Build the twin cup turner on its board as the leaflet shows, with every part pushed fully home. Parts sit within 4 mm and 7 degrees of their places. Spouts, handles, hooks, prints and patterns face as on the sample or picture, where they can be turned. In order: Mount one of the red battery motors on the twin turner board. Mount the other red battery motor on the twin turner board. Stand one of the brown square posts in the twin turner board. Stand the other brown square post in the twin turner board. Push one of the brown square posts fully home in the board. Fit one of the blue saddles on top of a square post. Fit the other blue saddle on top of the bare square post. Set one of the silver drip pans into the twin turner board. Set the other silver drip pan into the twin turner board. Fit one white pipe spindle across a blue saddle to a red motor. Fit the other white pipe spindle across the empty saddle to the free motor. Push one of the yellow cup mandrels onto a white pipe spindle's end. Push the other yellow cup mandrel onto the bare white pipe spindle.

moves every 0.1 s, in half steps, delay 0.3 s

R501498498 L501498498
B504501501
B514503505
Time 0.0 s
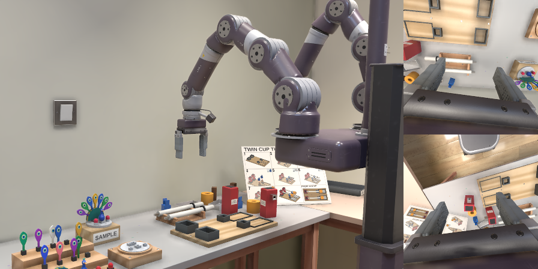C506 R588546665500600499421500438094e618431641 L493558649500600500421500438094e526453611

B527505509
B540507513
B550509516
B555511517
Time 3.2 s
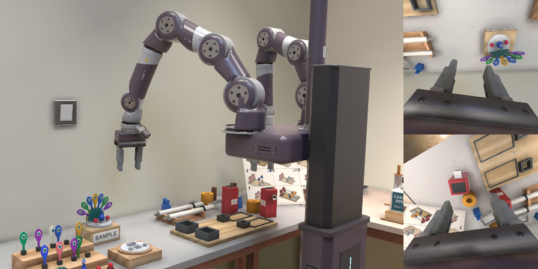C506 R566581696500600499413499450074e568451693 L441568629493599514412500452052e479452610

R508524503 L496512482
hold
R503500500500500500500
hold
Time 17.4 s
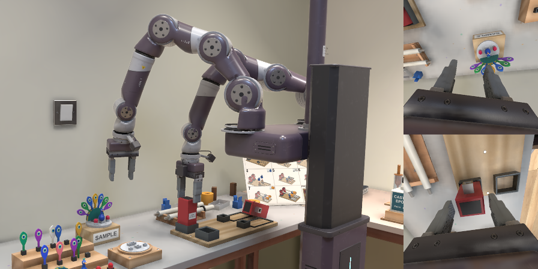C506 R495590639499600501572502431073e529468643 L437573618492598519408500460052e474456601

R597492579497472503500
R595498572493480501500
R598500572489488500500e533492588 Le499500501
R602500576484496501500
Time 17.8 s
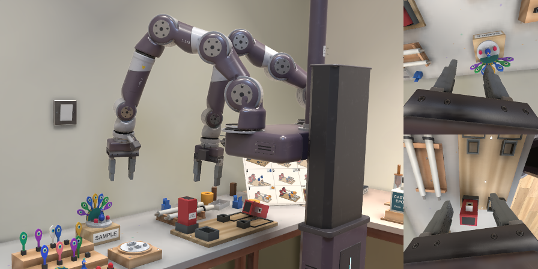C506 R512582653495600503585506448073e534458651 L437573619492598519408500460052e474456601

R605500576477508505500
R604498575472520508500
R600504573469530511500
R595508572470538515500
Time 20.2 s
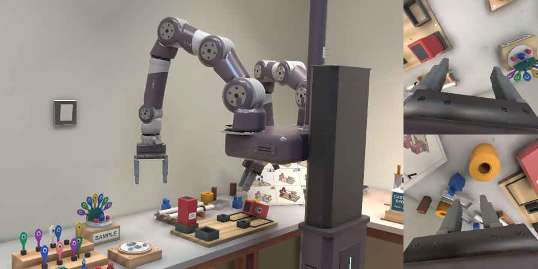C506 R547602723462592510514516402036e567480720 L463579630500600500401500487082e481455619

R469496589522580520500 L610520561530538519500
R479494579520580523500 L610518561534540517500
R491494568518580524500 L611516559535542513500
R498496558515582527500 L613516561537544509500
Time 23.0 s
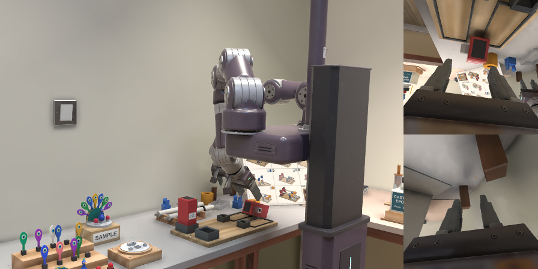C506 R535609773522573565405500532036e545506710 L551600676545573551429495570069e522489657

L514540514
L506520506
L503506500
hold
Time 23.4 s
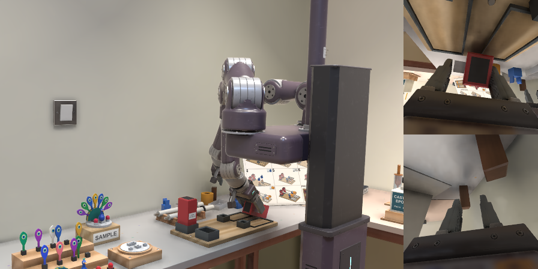C506 R535609773522573565405500532036e545506710 L556614682545573552428494569069e529504660

L500498497500498500460
L500498497500498500460
L500498497500500500460
L500498497500500500490
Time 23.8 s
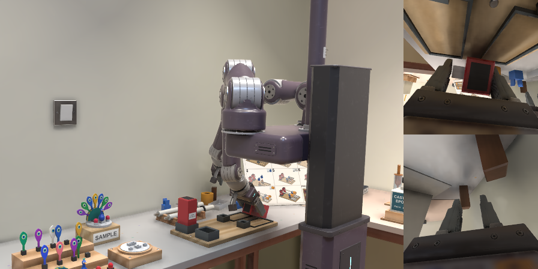C506 R535609773522573565405500532036e545507710 L556615683544573552428494569062e530505660

L500498497500500500490
L500498497500500500490
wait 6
L501496499
hold
hold
hold
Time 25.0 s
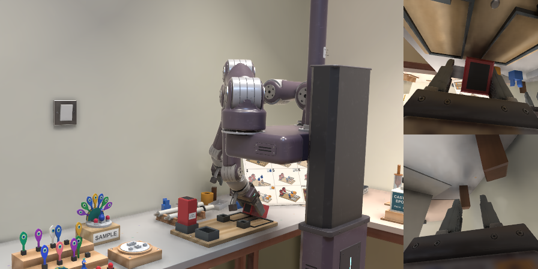C506 R535609773522573565405500532036e545506710 L556615682544573552428495569063e530505660

L497472497506500514500
L493444499510498527500
L492414500511496537500
L487394498511494540500
L482378493507488530500
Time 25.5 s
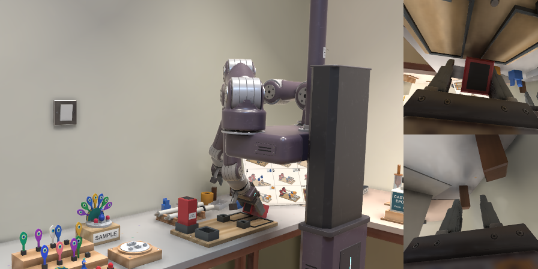C506 R535609773522573565405500532036e545506710 L556613682541574553428491569063e532502660

L476376484500482517500
L461384474489472503500
L445398461476460493500
L430430448465446487500
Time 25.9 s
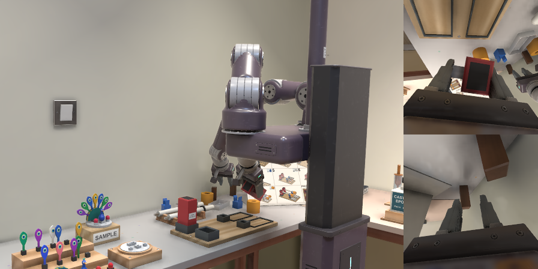C506 R536609773522573565405500532036e545507710 L552589681516579559428469562063e544471651

L421462437459436487500
L422486428458436488500
L424494423455434488500
L432498416453436490500e449484494
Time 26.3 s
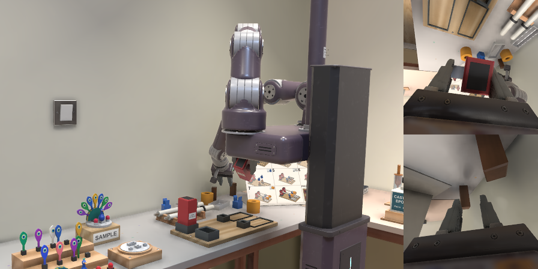C506 R535609773522573565405500532036e545507710 L542572674505588547413481545063e538453641

L437500407453438490500e446488502
L446498399452438491500
L454498396453440490500
L460498391452438488500
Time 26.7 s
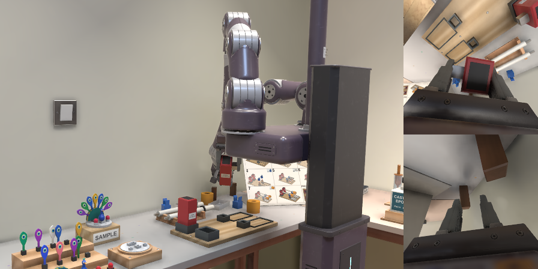C506 R535609773522573565405500532036e545507710 L526571658498599516400498504063e528446637

L467498392453440487500
L474506402459448487500
L481516421466456488500
L489534440477468488500
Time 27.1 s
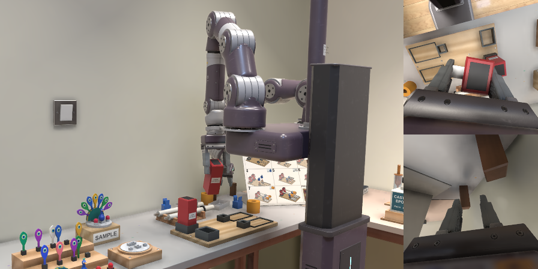C506 R535609773522573565405500532036e546507710 L515571637508598482408500460063e515447637

L493550462489480489500
L499562482496490490500
L501564493500496494500
L503558497503498497500
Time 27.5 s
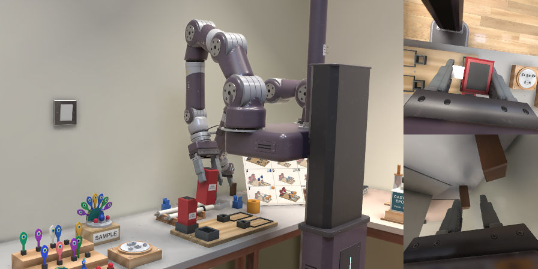C506 R535609773522573565405500532036e546506710 L511576620526590464425495434063e499455637

L503546500
L501524499
hold
hold
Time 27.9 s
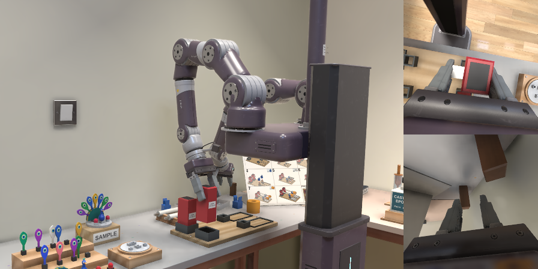C506 R535609773522573565405500532036e546506710 L510590618533588465428499430063e490470640

hold
hold
hold
L501498501
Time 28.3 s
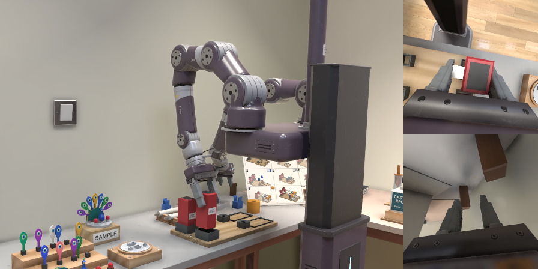C506 R535609773522573565405500532036e546506710 L510593618533588465429499430063e489474641

hold
L503496500
hold
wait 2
L504506501
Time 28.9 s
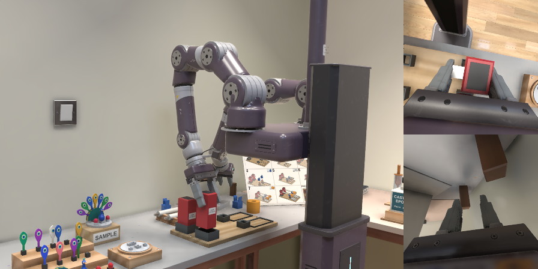C506 R535609773522573565405500532036e546507710 L511593619533588465429499430063e489474641

L506514503500502500500
L504516501
L503516500
L501518499
L500522497
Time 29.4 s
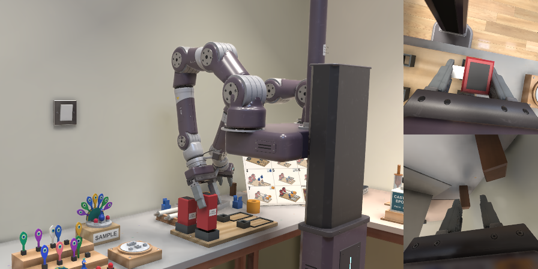C506 R535609773522573565405500532036e546507710 L511595619533588465428499430063e490476643

L500524497
L500524497499500501500
L501520496
L501516496
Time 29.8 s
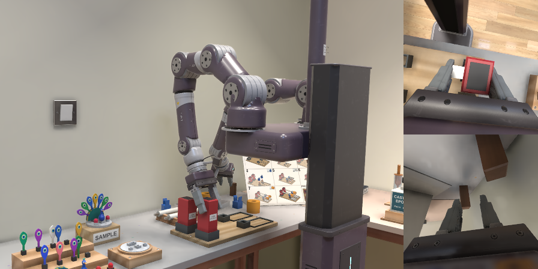C506 R535609773522573565405500532036e546507710 L512600619533588465428500430063e489480644

L503518497
L503520497
L501522496
hold
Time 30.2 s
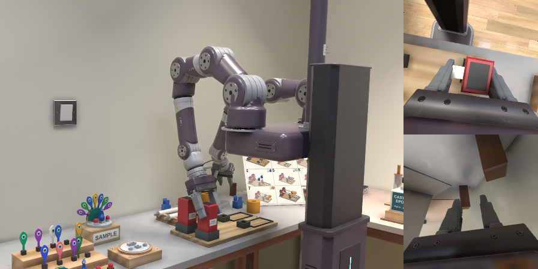C506 R535609773522573565405500532036e546506710 L512603619533588466428500430063e488484644

hold
R499496499
L503520497
L503512497
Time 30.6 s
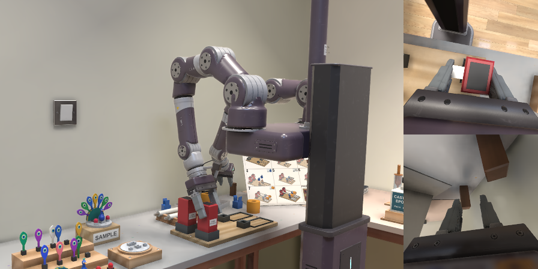C506 R535609773522573565405500532036e546507710 L512603619533588465428500430063e488484644

L500502497501500499512
L500500497
hold
hold
